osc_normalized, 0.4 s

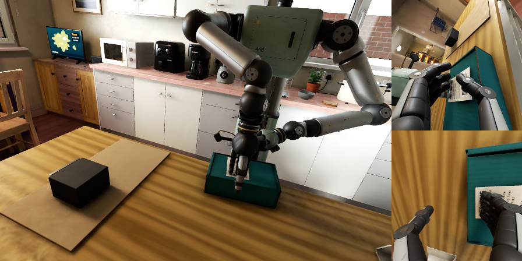R 595 -3 925, 19 3 -98, -97 -14 -19, 94, tips 0 -56 145, 23 54 146, 0 55 146, -23 55 146. L 440 -20 941, 63 -73 -27, -47 -8 -88, 9, tips 0 8 144, 23 -20 147, 0 -19 147, -23 -19 146. Base. Camera 1126 17 1313, -86 -28 -43, -35 93 9

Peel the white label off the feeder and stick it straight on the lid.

[0.000, 0.000, 0.000, 0.000, 0.000, 0.000, -0.50, 0.000, 0.000, 0.000, 0.000, 0.000, 0.000, 0.000, -0.007, 0.000, 0.000, 0.000, 0.000, -0.016, -0.004, 0.000, 0.000, 0.000, 0.000, 0.85, 0.000, 0.000, 0.000, 0.000, 0.000, 0.000, 0.000, 0.000, 0.000, 0.000, 0.000, 0.000, 0.000, 0.000, 0.000]
